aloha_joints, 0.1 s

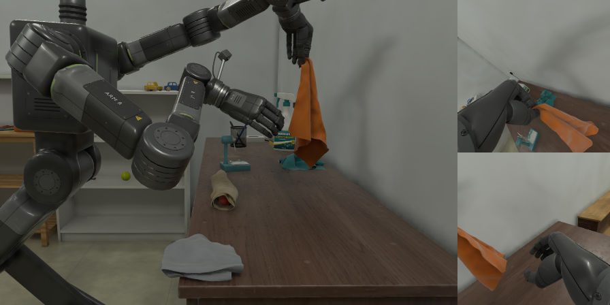R joints 56 22 -60 123 -1 -104 131, 519 -54 1010, 66 46 -59, 58 -81 3, 35, tips 15 22 124, 21 72 125, 4 72 125, -13 72 122, -28 74 109. L joints 114 -5 -91 45 56 -112 91, 621 69 1174, 11 19 -97, -55 -81 -22, 0, tips 14 -42 124, 18 -53 126, 3 -47 124, -13 -47 122, -27 -49 110. Torso joints 279. Base. Camera 374 -993 1108, 4 98 -18, 100 -3 1
[1.986, -0.084, -1.595, 0.788, 0.972, -1.950, 1.594, 0.00, 0.014, -0.042, 0.124, 0.018, -0.053, 0.126, 0.003, -0.047, 0.124, -0.013, -0.047, 0.122, -0.027, -0.049, 0.110, 0.970, 0.392, -1.047, 2.141, -0.020, -1.823, 2.279, 0.36, 0.015, 0.022, 0.124, 0.021, 0.072, 0.125, 0.004, 0.072, 0.125, -0.013, 0.072, 0.122, -0.028, 0.074, 0.109, 0.279, 0.000, 0.000, 0.000]

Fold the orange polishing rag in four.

[1.980, -0.113, -1.602, 0.696, 0.960, -1.968, 1.632, 0.00, 0.018, -0.062, 0.115, 0.019, -0.037, 0.120, 0.004, -0.044, 0.123, -0.013, -0.047, 0.122, -0.027, -0.050, 0.110, 0.998, 0.266, -1.089, 2.055, -0.101, -1.935, 2.329, 0.36, 0.015, 0.022, 0.124, 0.021, 0.071, 0.125, 0.004, 0.072, 0.125, -0.013, 0.072, 0.122, -0.028, 0.074, 0.109, 0.278, 0.000, 0.000, 0.000]
